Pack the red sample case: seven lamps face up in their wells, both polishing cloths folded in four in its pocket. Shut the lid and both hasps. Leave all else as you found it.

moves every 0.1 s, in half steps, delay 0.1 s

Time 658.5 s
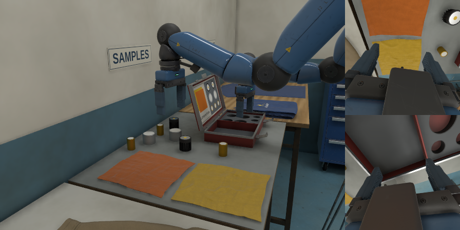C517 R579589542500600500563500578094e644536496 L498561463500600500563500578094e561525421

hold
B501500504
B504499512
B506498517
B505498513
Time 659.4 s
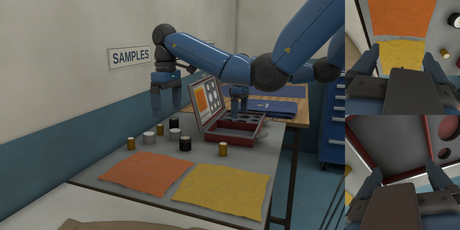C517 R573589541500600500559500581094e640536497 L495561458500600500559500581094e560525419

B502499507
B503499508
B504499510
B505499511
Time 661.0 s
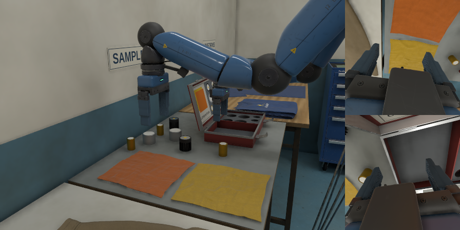C517 R549589532500600500545500590094e622536500 L486561438500600500545500590094e557525410

B506499516
B506499515
B505498514
B504498513
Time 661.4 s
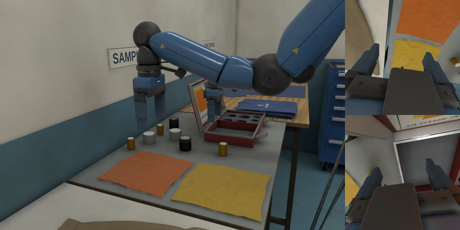C517 R542589529500600500540500592094e617536501 L483561432500600500540500592094e556525407

B504499512
B503499510
B503499509
B503499508
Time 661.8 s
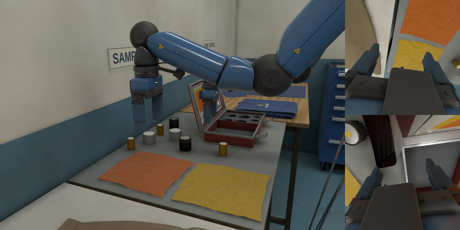C517 R538589526500600500537500593094e613536501 L482561427500600500537500593094e556525405

B502499506
B501499504
B501500503
hold
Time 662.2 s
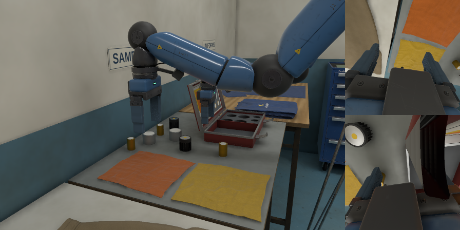C517 R536589525500600500536500593094e612536501 L482561425500600500536500593094e555525404

hold
hold
B500500501
B501499503
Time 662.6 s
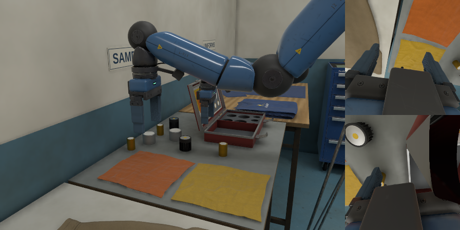C517 R536589525500600500536500593094e611536501 L482561425500600500536500593094e555525404

B501499503
B501500503
B501500503
B502499504
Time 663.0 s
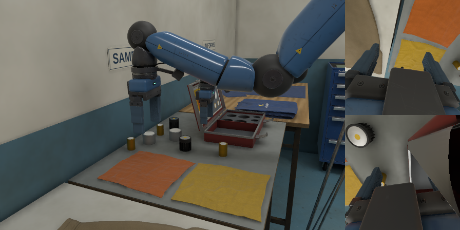C517 R534589524500600500535500594094e610536501 L482561424500600500535500594094e555525403

B502499505
B502500506
B502500506
B502499506
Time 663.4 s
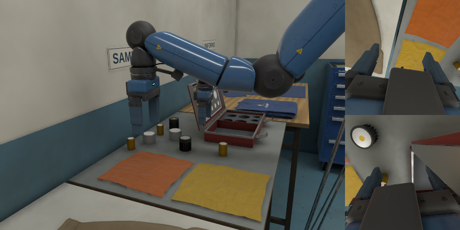C517 R532589523500600500533500594094e608536501 L481561422500600500533500594094e555525402

B502499506
B502499507
B502499507
B503499508
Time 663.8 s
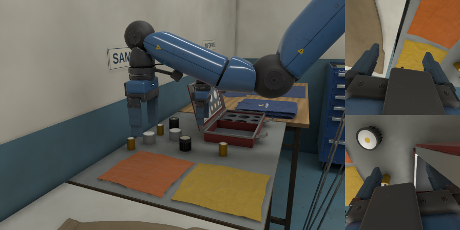C517 R530589521500600500531500595094e606536501 L481561419500600500531500595094e555525401

B503499508
B503499508
B503499508
B503499509
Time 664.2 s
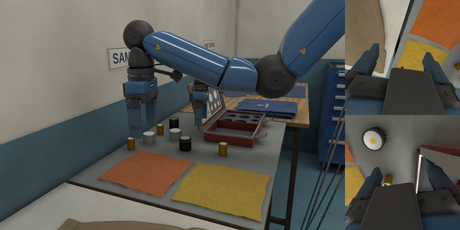C517 R527589519501600500530500595094e604536501 L480560416500600500529500596094e555525400

B503499509
B503499510
B503499510
B503500509
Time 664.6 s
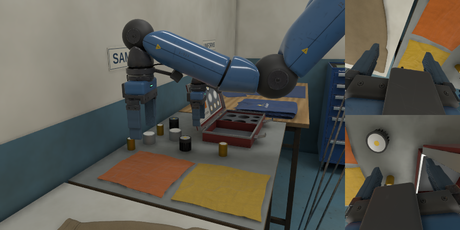C517 R524589517501600501528499596094e601535500 L480560412500600500526500597094e555525398

B503500508
B503499508
B503498508
B503498508
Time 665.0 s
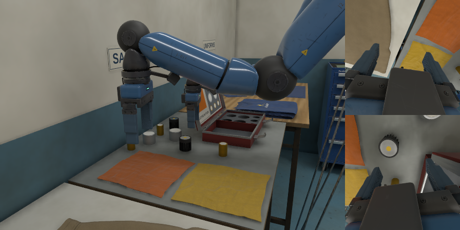C517 R519589514500600500524500597094e598535500 L478561408500600500524500597094e554525397

B502499508
B502499508
B502499508
B503499507
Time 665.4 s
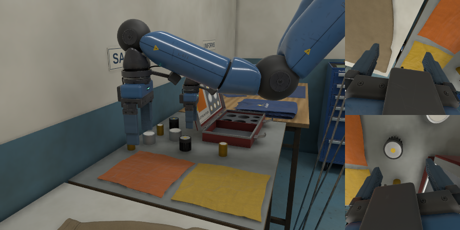C517 R517589512500600500521500598094e595536500 L479561405500600500521500598094e554525395

B503500507
B502500507
B502499506
B502499506
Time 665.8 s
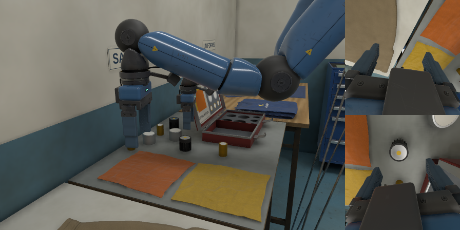C517 R514589510500600500519500598094e593536499 L478561402500600500519500598094e554525394

B502499505
B502499505
B502499504
B501500504
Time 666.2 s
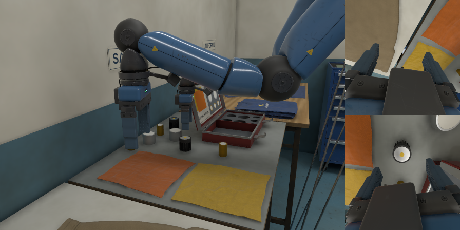C517 R512589509500600500518500598094e591536499 L478561400500600500518500598094e554525393

B501500503
B501500503
B501500502
B500500502
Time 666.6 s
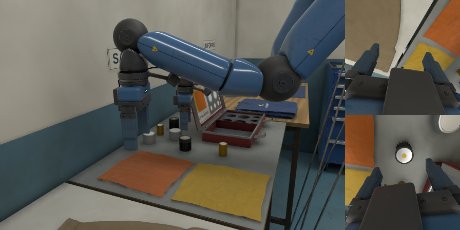C517 R511589508500600500517500599094e590536499 L478561399500600500517500599094e554525393

hold
B500500501
B503499509
B509497526
